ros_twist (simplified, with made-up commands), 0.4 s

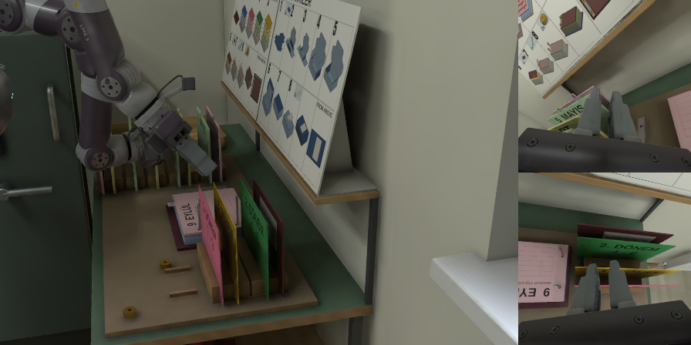R 517 -211 974, 64 -17 -75, 15 -93 34, 17. L 516 99 931, 93 35 -4, 19 -58 -79, 15. Base. Camera 374 -1288 1391, 21 91 -37, 97 -23 -2

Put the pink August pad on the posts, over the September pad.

right_twist: {linear: {x: 0.000, y: 0.000, z: 0.000}, angular: {x: 0.00, y: 0.00, z: 0.00}}
right_gripper: {position: 0.017}
left_twist: {linear: {x: 0.067, y: 0.105, z: 0.090}, angular: {x: -1.10, y: -0.05, z: 1.10}}
left_gripper: {position: 0.015}
cmd_vel: {linear: {x: 0.000, y: 0.000}, angular: {z: 0.000}}
